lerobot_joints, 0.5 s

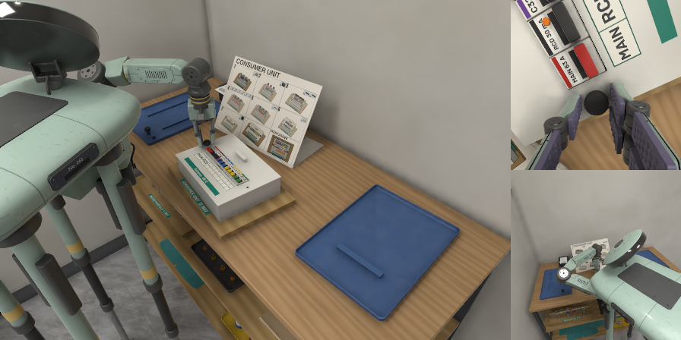R joints -46 112 65 127 58 95 65, 526 -142 119, 0 0 -100, -46 89 0, 29. Torso joints 569. Base. Camera -383 -712 829, 71 31 -63, 37 -93 -4
{"j1.pos": -45.7, "j2.pos": 112.0, "j3.pos": 65.5, "j4.pos": 126.8, "j5.pos": 58.0, "j6.pos": 94.9, "j7.pos": 65.4, "grip.pos": 24, "t1.pos": 569.2, "forward.pos": 0.0, "left.pos": 0.0, "turn_left.pos": 0.0}

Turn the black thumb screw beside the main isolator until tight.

{"j1.pos": -43.3, "j2.pos": 107.3, "j3.pos": 63.7, "j4.pos": 126.7, "j5.pos": 60.2, "j6.pos": 99.3, "j7.pos": 45.8, "grip.pos": 14, "t1.pos": 569.2, "forward.pos": -0.1, "left.pos": -0.1, "turn_left.pos": 0.0}
